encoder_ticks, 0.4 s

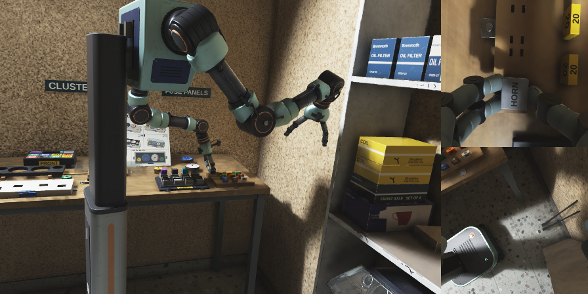R joints 38 -1 80 26 -110 43, 608 -131 319, 9 42 -90, 85 -50 -15, 126, tips 0 -75 146, 12 74 147, -12 74 147. L joints -2 22 82 27 -61 75, 476 370 46, 33 -6 -94, -18 -98 0, 17, tips 0 17 144, 12 -17 146, -12 -16 146. Torso joints 945. Base. Camera -286 -1057 561, 48 85 -24, 88 -47 7
2479,2037,2960,2344,799,2541,126,0,-75,146,12,74,147,-12,74,147,2023,2297,2985,2358,1351,2902,17,0,17,144,12,-17,146,-12,-16,146,945,0,0,2048

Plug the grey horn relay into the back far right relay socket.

2478,2037,2962,2344,798,2542,126,0,-75,146,12,74,147,-12,74,147,1981,2332,3093,2368,1297,2957,2,0,-22,117,12,15,129,-12,16,128,945,0,0,2048
